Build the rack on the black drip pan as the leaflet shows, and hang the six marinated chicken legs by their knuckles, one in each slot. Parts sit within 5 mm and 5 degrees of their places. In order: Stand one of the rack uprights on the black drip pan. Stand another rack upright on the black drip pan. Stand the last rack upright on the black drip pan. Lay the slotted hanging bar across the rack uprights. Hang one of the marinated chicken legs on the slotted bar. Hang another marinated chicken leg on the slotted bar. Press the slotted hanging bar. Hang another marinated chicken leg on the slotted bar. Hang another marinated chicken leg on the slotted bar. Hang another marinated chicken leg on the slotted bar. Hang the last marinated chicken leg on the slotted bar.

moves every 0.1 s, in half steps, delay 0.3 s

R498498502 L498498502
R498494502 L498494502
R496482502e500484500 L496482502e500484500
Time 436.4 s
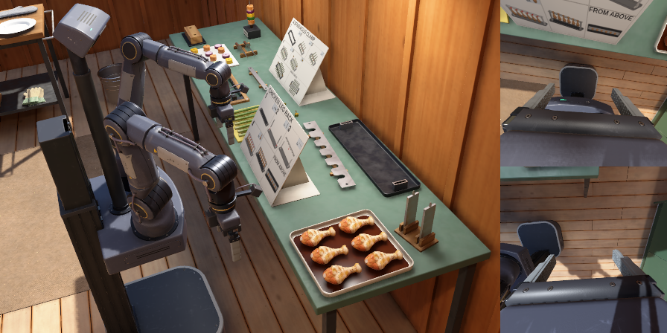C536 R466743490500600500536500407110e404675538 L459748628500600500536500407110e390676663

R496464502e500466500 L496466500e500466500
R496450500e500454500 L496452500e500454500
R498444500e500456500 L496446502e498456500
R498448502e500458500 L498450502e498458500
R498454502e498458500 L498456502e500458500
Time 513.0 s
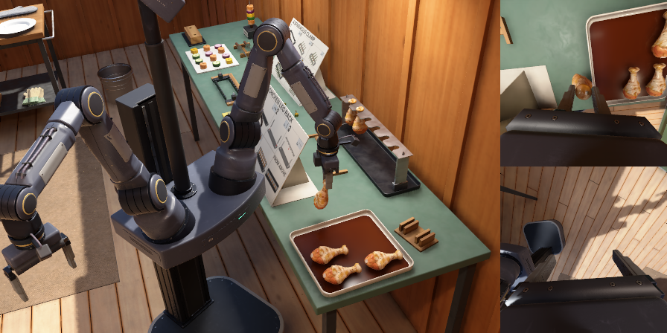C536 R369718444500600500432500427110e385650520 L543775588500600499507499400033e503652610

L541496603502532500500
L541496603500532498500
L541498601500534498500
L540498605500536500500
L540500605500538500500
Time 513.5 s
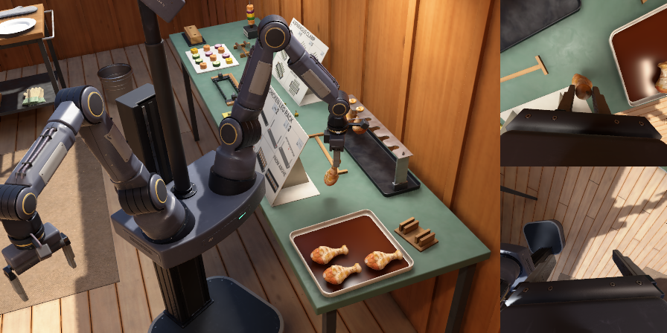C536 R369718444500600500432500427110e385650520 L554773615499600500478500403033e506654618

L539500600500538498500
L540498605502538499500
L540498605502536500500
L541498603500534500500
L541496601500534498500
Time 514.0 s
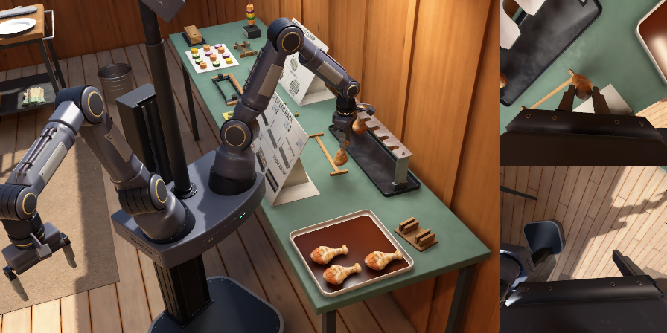C536 R369718444500600500432500427110e385650520 L565773641500600499448499415033e514659621

L540496598500532498500
L537498592500530498500
L528500571500524498500
L518498546500516498500
L509498523
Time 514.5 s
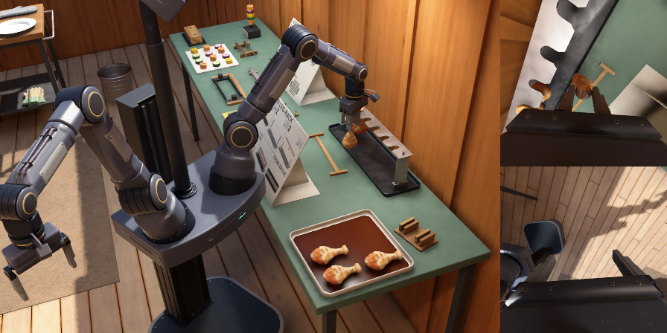C536 R369718444500600500432500427110e385650520 L577773668500600500424499435033e526669630

L502498507502502500500
hold
hold
hold
hold
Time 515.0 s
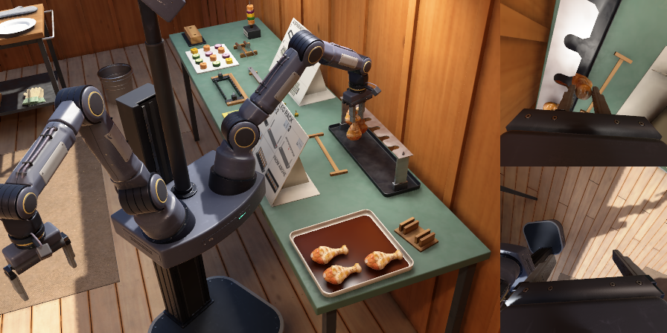C536 R369718444500600500432500427110e385650520 L581773679500600500417500445033e530675635

L496498499
L497498497
hold
hold
hold
L502496500494500499490
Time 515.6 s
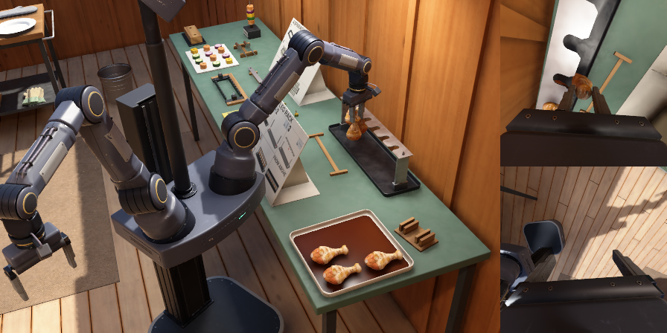C536 R369718444500600500432500427110e385650520 L581773679500600500417500445033e530675635

L508496502489500495500
L516498504480500491500
L523498506474500489500
L533498508476500490500
L539498510483500492490
L539498510491500496490
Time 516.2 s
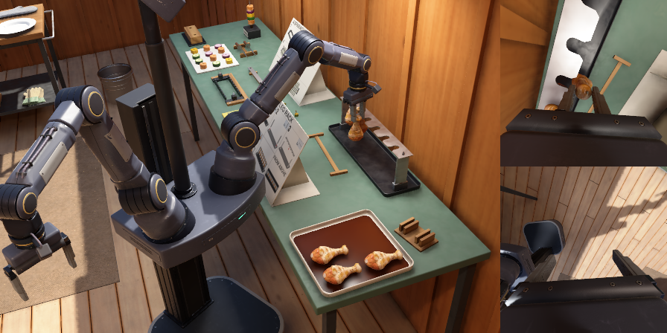C536 R369718444500600500432500427110e385650520 L583772679503600492417498445032e530677638

L533500510497500497490
L519504507
L506508501500500500514
hold
L498500500
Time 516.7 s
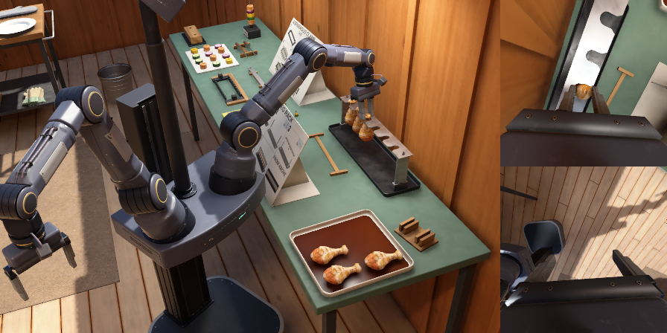C536 R370718444500600500432500427110e385650520 L593773681508597479416495445031e534686645

hold
hold
hold
hold
hold
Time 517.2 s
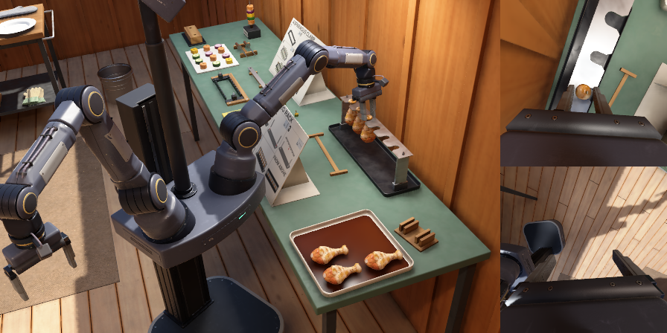C536 R369718444500600500432500427110e385650520 L594774682508597479416495445043e535688645

L497482503
L496466499502498500500
L497456470504488499500
L498460434505480497500
L501472405507476498500
L502486391506474499506
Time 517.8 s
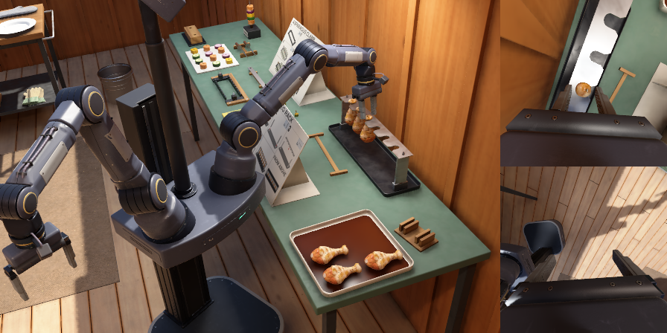C536 R370718444500600500432500427110e385650520 L594771682508597479417495445045e534686645

L504496386506474499500e479450435
L503500387506474499500
L503504389506476501500
L501508387506474501500
L501512387508474502500
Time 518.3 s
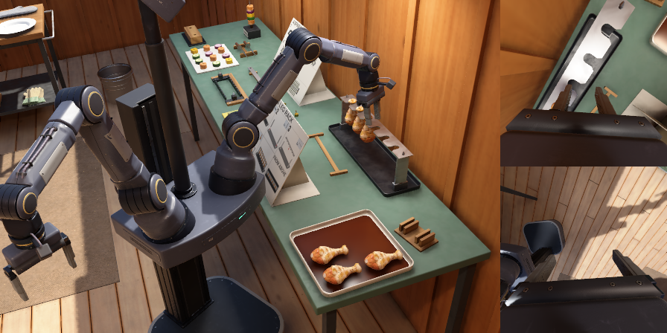C536 R369718444500600500432500427110e385650520 L594765658513598487430500428045e527670630

L500516391508474502500
L500522391508472502500
L499528395508470502500
L497534396506470501500
L497540394506468501500
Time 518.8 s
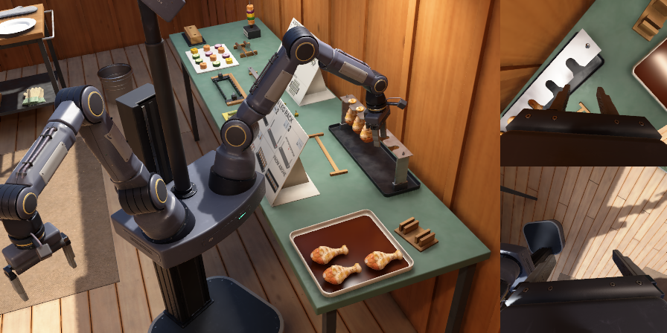C536 R369718444500600500432500427110e385650520 L595768629515599497449505414051e524664616

L496544398508468502500
L496544398507470504500
L496540400507472504500
L495540394505472503500e508546399
L497536396505472503500
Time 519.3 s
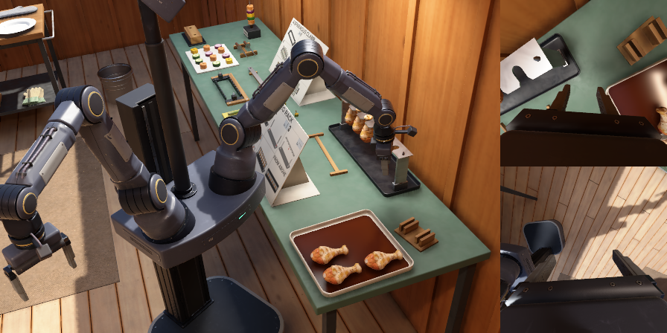C536 R369718444500600500432500427110e385650520 L594778600512599507474510404051e528668595

L496534390505472503500
L498528392505474503500
L496526392503476505500
L498524392503476505500
L499524388503476505500
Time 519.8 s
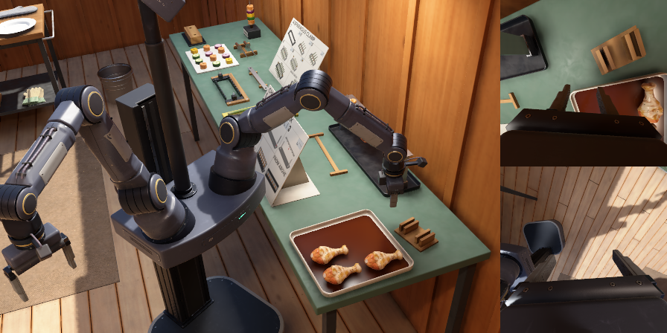C536 R369718444500600500432500427110e385650520 L593788573506599516499516401051e530680570

L499522395503476505500
L497522396503476505500
L498518425503480503500
L497516452501486502500
L500508482500492502500
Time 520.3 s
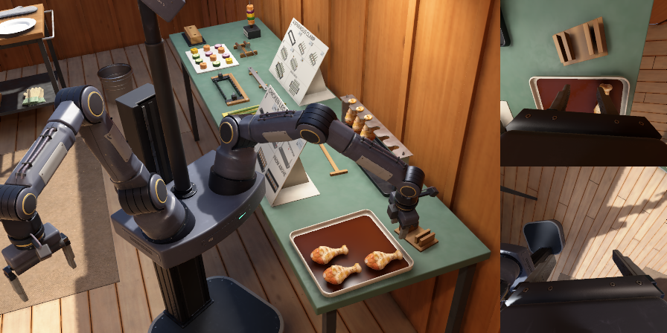C536 R369718444500600500432500427110e385650520 L593795543497598520520520404051e530698554

hold
L500498502
hold
hold
hold
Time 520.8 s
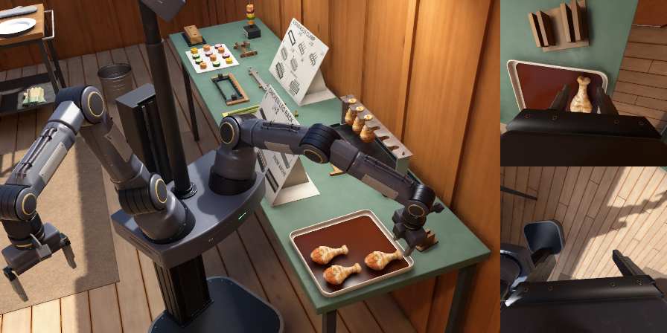C536 R369718444500600500432500427110e385650520 L592798531492597522531523408051e532709551

L501498504
hold
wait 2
L499512506
L498526508
L497542512
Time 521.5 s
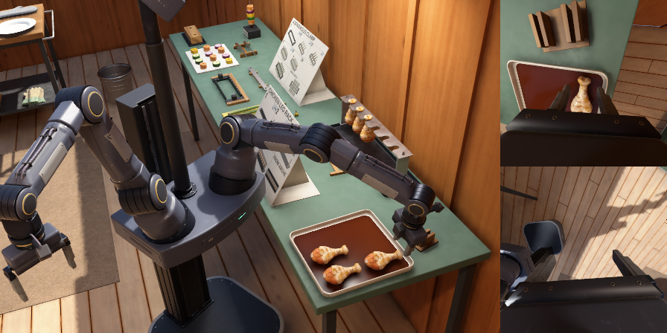C536 R369718444500600500432500427110e385650520 L592798532493597521531523408051e532709551

L497550512
L498544510
L498532508499502498460
L499516506499500498460
L499508504500500500460
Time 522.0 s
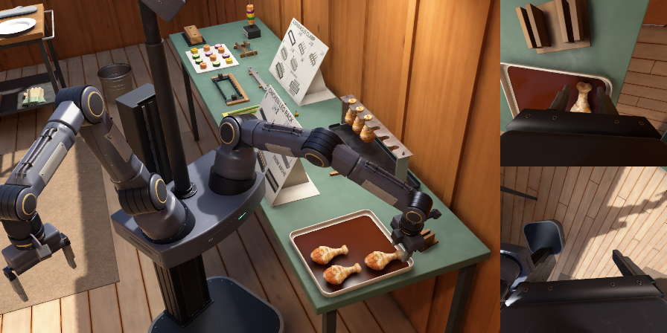C536 R369718444500600500432500427110e385650520 L592807534492597522531523408051e533713551

L499502504500500500500
L500500502500500500460
L500498502500500500490
L500498502500500500490
L500498502500500500490
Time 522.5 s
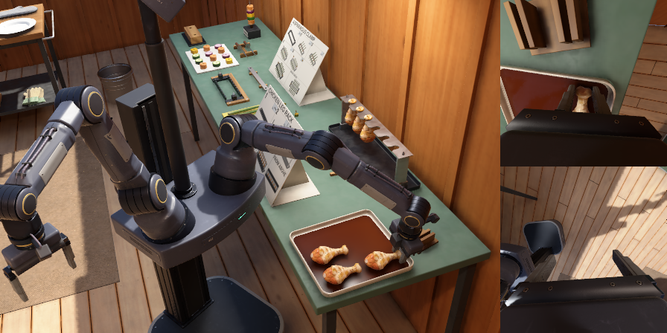C536 R369718444500600500432500427110e385650520 L592811535493597521530522407033e534715551

L498498501500500500490
hold
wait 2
L498482501498500500508
L496462501
L490436500498500500500
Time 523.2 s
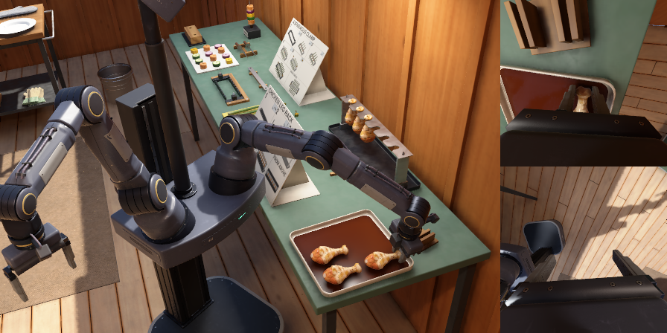C536 R369718444500600500432500427110e385650520 L592811534493597522530523407031e534715551

L482420498496500499500
L475410494490500498500e464418503
L467410490484500496508
L458414488477500494500
L454420493473502491500
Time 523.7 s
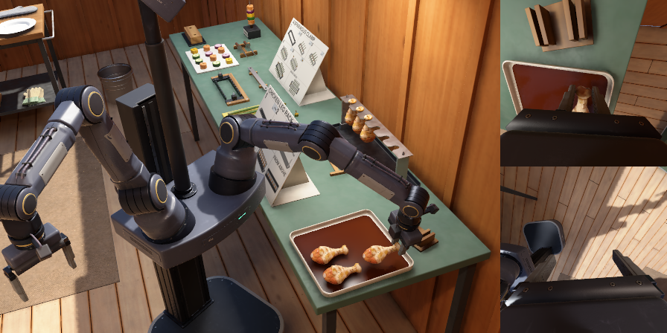C536 R369718444500600500432500427110e385650520 L590799534494598520531520407032e530705551

L466436531481514495500
L484456574490524498500
L499474605496530499500
L503482614500530500500
L503486614501530502500
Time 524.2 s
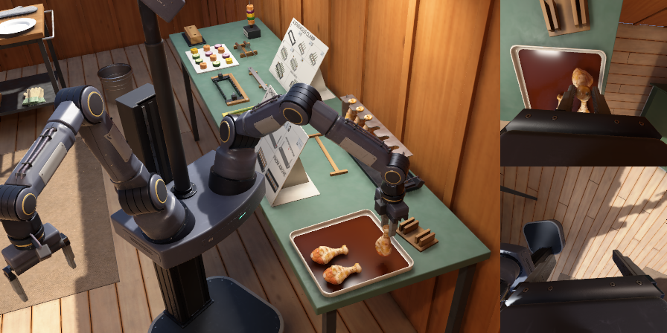C536 R369718444500600500432500427110e385650520 L580779534500600501527501404033e519679559

L505488614501530502500
L505490614500528500500
L505492614500528500500
L503492612500528500500
L505494614500530500500
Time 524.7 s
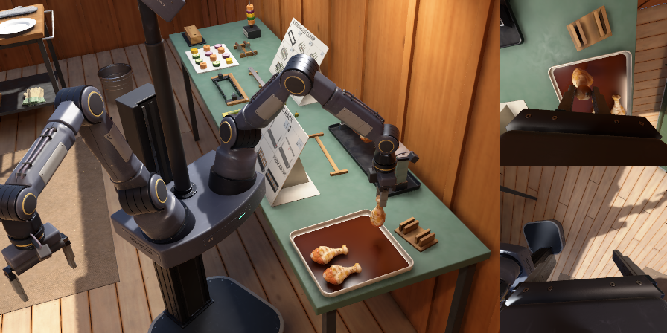C536 R369718444500600500432500427110e385650520 L581774562500600500500500400033e521668578

L505496613500530500500
L505496614502532500500
L504498610500532498500
L503498612500534498500
L502498616500534500500
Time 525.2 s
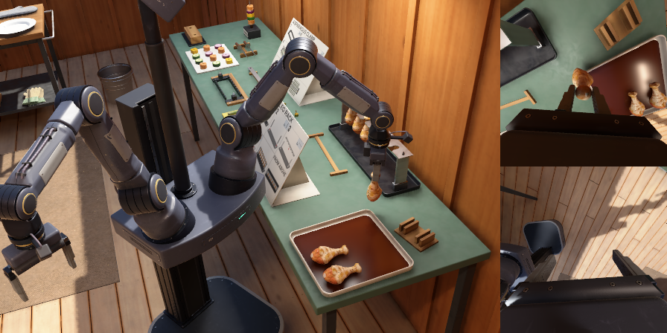C536 R369718444500600500432500427110e385650520 L583773592500600499474499403033e523664596

L503498612500534500500
L503498614500534500500e508510541
L501496612502534500500
L503494614502534499500
L503494614500532498500
